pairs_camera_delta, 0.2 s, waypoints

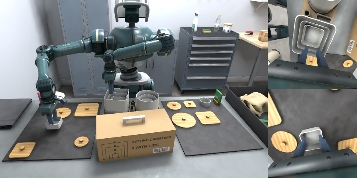R -420 165 979, -1 87 49, 3 49 -87, 44. L -130 7 1099, 0 87 50, -6 50 -87, 29. Base. Camera 696, 0 -87 -49

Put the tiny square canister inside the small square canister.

R: position x=+0 y=+1 z=+0 grip=+2 | L: position x=+0 y=+0 z=+0 rotation rx=+0.1 ry=+0.0 rz=+0.0 | base forward=-1 left=-9 turn_left=+0.7
